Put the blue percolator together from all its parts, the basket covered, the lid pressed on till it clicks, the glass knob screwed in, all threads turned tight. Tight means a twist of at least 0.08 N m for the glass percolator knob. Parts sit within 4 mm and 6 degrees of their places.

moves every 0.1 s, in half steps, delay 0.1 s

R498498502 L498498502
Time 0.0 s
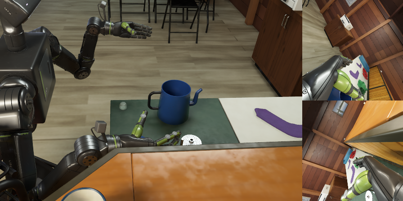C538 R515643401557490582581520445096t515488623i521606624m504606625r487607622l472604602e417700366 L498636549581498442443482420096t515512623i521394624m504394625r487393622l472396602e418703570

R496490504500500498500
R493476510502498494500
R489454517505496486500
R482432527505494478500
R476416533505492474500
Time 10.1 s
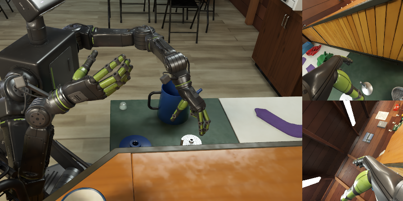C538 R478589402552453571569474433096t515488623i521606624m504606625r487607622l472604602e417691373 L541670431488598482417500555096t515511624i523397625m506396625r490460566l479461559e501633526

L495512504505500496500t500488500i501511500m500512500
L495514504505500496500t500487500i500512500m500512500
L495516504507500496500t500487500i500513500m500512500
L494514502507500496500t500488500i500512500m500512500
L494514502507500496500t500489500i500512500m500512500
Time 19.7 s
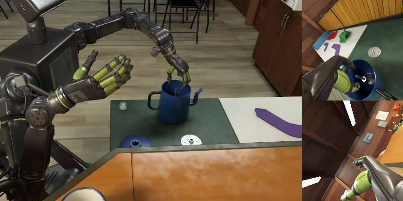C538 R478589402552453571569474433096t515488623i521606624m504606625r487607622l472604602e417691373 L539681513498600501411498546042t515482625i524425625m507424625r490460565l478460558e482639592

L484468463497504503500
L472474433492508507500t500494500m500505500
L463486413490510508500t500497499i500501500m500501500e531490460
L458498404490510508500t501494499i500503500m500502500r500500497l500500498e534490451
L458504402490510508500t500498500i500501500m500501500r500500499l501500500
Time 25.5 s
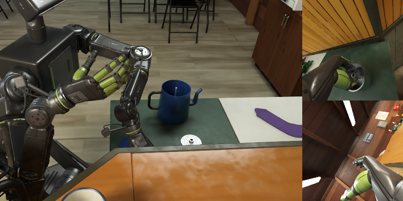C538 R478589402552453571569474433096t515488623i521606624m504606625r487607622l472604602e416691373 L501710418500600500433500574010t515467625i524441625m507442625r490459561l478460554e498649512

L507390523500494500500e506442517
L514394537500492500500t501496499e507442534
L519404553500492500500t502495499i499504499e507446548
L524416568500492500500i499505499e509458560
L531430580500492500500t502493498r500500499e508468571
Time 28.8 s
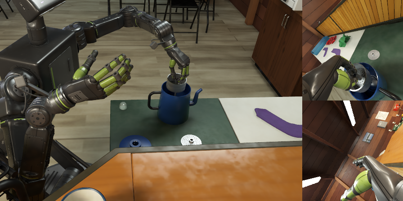C538 R478589402552453571569474433096t515488623i521606624m504606625r487607622l472604602e417691373 L539673512500600500416500553010t515467624i524441626m507443625r490458559l479460554e481637592

L500504506492500496500
L500506506492500496500
L499506504495500497500
L501506502
L498508501t502495499i499505498m499500500r500500501
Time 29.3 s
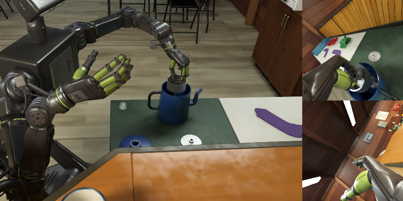C538 R478589402552453571569474433096t515488623i521606624m504606625r487607622l472604602e417691373 L540675513503600494416505553010t515467624i524441626m507443625r490458559l479460554e479639595

L498510501
L498508501
L498506501
L498504501t502496499i499504499m500502499l500500501
hold
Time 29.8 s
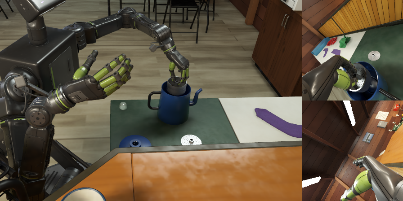C538 R478589402552453571569474433096t515488623i521606624m504606625r487607622l472604602e417691373 L540678513503600495416505553010t515467624i524441626m506443625r490458560l479460554e479640595

hold
hold
L498510501
L496524501t501495499m501500500
L496540501
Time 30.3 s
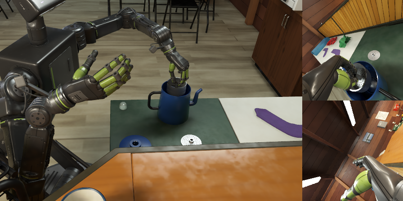C538 R478589402552453571569474433096t515488623i521606624m504606625r487607622l472604602e417691373 L540680513503600495416505553010t516467624i524441626m506444625r490458561l478460555e479640595

L497550499
L497552499
L497544499
L498528501e499502503
L498514501t500496499i499503499
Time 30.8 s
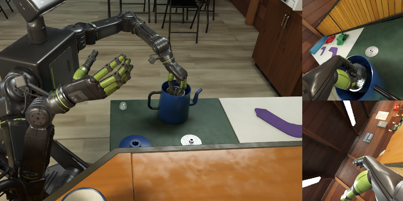C538 R478589402552453571569474433096t515488623i521606624m504606625r487607622l472604602e417691373 L540693513502600494416505553010t516467625i524441626m507443625r490458561l478460555e479645595

Lt500499500i500501500
L498502501t500501500i500499500m500499500
L498498501t500503500i500497500m500497500
Lt500505500i500495500m500494500
Lt500506500i500493500m500492500r500500502l500500502
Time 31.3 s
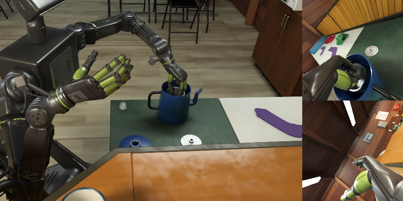C538 R478589402552453571569474433096t515488623i521606624m504606625r487607622l472604602e417691373 L540694513503600494416505553014t515469625i524439626m507441625r490458561l478460555e479644595

Lt500503499i500496499l501501503
Lt500500499
L498494501t500499500r500500502l501501503
L499482498508500506500l500500502
L501462497514498512500t500504500i500496500m500495500r500500502
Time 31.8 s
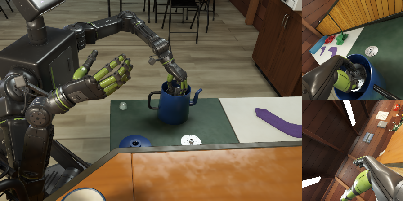C538 R478589402552453571569474433096t515488623i521606624m504606625r487607622l472604602e417691373 L540693513502600495415504553023t515473624i524434625m507434625r490458563l479461559e478644595

L501434497501492515500r500501501
L502412499482484516500
L506414492471480516500r500501501
L512430479469480514500
L515464463471482514500
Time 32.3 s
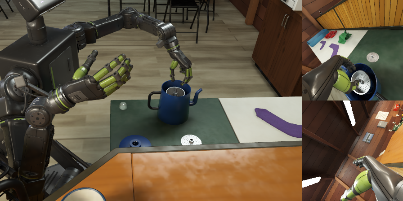C538 R478589402552453571569474433096t515488623i521606624m504606625r487607622l472604602e417691373 L541675511489598484410497543031t515476624i524430625m507430625r490459565l479461560e481639593

L520490451471482514500
L522504446470480512500e515508482
L521508447470480510500
L521508447469480508500
L520510445468480506500
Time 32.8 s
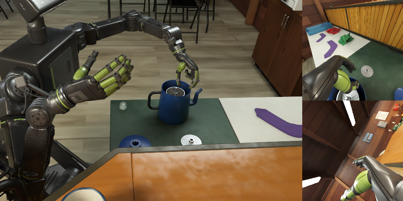C538 R479589402552453571569474433096t515488623i521606624m504606625r487607622l472604602e417691373 L546673497483588456404496528032t515476624i524430625m507429625r490460566l479461560e485640588

L520510445470480506500
L518510446472482505500
L517512448478482503500
L515516451485480501500
L512522454497480499500
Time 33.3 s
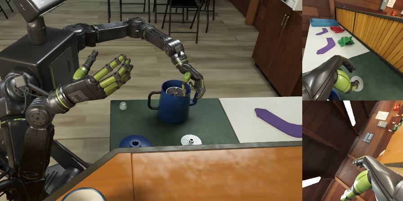C538 R478589402552453571569474433096t515488623i521606624m504606625r487607622l472604602e417691373 L552676481489574433401496511032t515476624i524430625m507429625r490460566l479461560e490646581

L511526456506480500500
L511540456516480499500e529500442
L511560456523480501500
L508580466528480501500
L503596478533482504500
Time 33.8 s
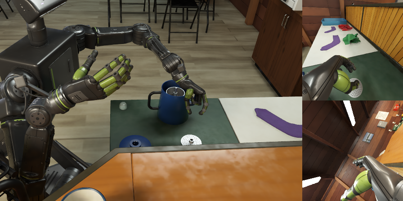C538 R478589402552453571569474433096t515488623i521606624m504606625r487607622l472604602e417691373 L557688469501581442400496492032t515476624i524430625m507429625r490460566l479461560e497648567

L499600490533482504500e517522429
L497592497533480504500e513516431
L497570497532480507500
L497546497530482509500
L497518499518490505500
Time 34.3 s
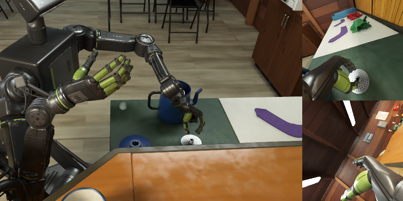C538 R478589402552453571569474433096t515488623i521606624m504606625r487607622l472604602e417691373 L557712467505595469404496473032t515476624i524430625m507429625r490460566l479461560e501653548

hold
hold
L499496503500500500500
hold
hold
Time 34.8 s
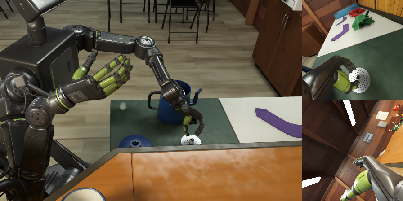C538 R478589402552453571569474433096t515488623i521606624m504606625r487607622l472604602e417691373 L557714467504597475405496470032t515476624i524430625m507429625r490460566l479461560e502654543

L500502500506500500500
L499506498513500502500
L500512494523500505500
L499516490529500505500
L499520490527502504500t500496500i499501500m499502500r500500499l500500499
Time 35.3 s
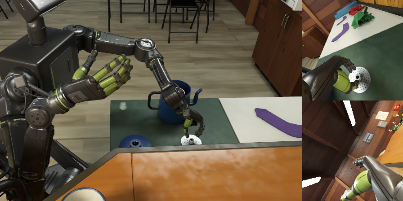C538 R478589402552453571569474433096t515488623i521606624m504606625r487607622l472604602e417691373 L557716467502599487405498470032t515476624i524430625m507429625r490460566l479461560e502653537

L498524494520502504500t500498500i500502500m500503500r500500501l500501500
L498524501511500503500t500497500i500501500m500502500r499500500l500500499
L499518503t500497500i500503500m500504500r500500501l500500501
L499510503i500504500m500505500
L499504503t499497500
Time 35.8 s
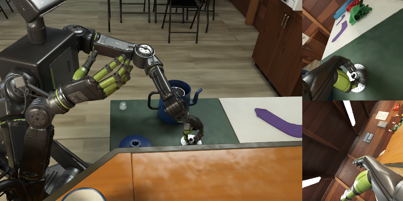C538 R478589402552453571569474433096t515488623i521606624m504606625r487607622l472604602e417691373 L557722466499600500405499470024t516472624i524433625m506433625r490460566l478461559e501656527

Lt499497500i500504500m500505500
Li500504500m500505500
Lt500497500i500504500m500502500
Lt500502500i500504500m500499499
Li500504500
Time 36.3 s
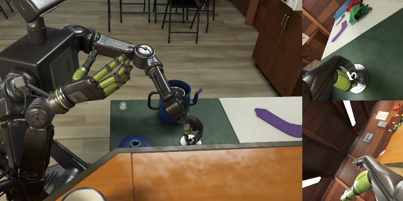C538 R478589402552453571569474433096t515488623i521606624m504606625r487607622l472604602e417691373 L557723466500600500405500470017t515470624i524439625m507438626r490460566l478461560e501656527

Lt500498500i499500500m500502500
Lt501493499i499501500m500504500r500500498l501500498
Lt501494499r500500497l501500497
Li500502499
Lt500496499r500500497l500500498
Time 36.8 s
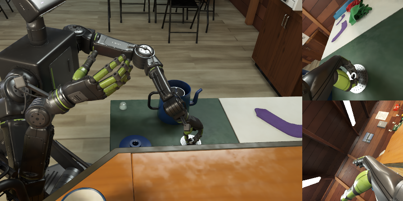C538 R478589402552453571569474433096t515488623i521606624m504606625r487607622l472604602e417691373 L557723466500600500405500470016t515470624i523440626m507438626r490460564l479461558e501656527

Ll500499498
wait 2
Lr499499499l500500499
hold
L499498504
hold
Lt499495499m500504499r500500499
hold
